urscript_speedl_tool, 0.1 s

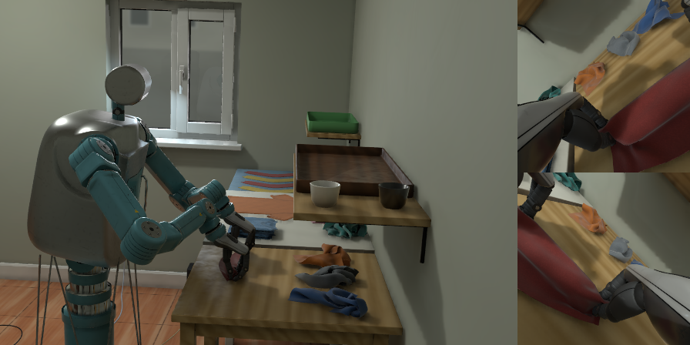R -45 694 1797, 0 100 0, 100 0 1, 0, tips 15 38 125, 23 49 125, 4 48 125. L -28 693 2012, 0 100 0, -100 0 -4, 0, tips 14 -35 126, 22 -49 125, 4 -50 126. Base. Camera 710, 1 21 98, 100 -4 0

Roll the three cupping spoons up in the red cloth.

speedl(in_tool([0.000, 0.000, 0.000, 0.00, 0.00, 0.00]), a=5) # right
rq_move(255) # right
set_thumb([-0.001, 0.017, -0.012]) # right
set_index([0.000, 0.000, 0.000]) # right
set_middle([0.000, 0.000, 0.000]) # right
speedl(in_tool([0.000, 0.000, 0.000, 0.00, 0.00, 0.00]), a=5) # left
rq_move(255) # left
set_thumb([0.011, -0.065, -0.036]) # left
set_index([-0.005, 0.035, -0.022]) # left
set_middle([0.004, 0.022, -0.012]) # left
set_base([0.000, 0.000, 0.00])
